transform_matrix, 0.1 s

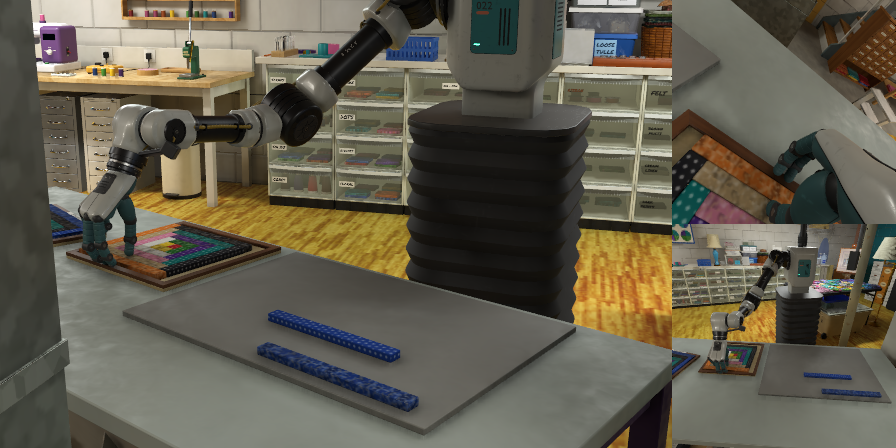R 534 -525 870, -14 6 -99, 95 -27 -15, 27, tips 14 25 125, 24 67 126, 6 68 126, -10 43 57, -22 41 53. Base. Camera 1657 380 1316, -88 -39 -27, -40 91 0
matrix: 0.281 0.950 -0.140 0.534 0.960 -0.275 0.060 -0.525 0.018 -0.151 -0.988 0.870; gripper: 0.027; thumb: 0.014 0.025 0.125; index: 0.024 0.067 0.126; middle: 0.006 0.068 0.126; ring: -0.010 0.043 0.057; little: -0.022 0.041 0.053
base: 0.000 0.000 0.000

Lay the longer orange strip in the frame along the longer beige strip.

matrix: 0.281 0.949 -0.141 0.533 0.960 -0.275 0.060 -0.525 0.018 -0.152 -0.988 0.876; gripper: 0.028; index: 0.024 0.068 0.126; ring: -0.010 0.042 0.057; little: -0.021 0.041 0.053
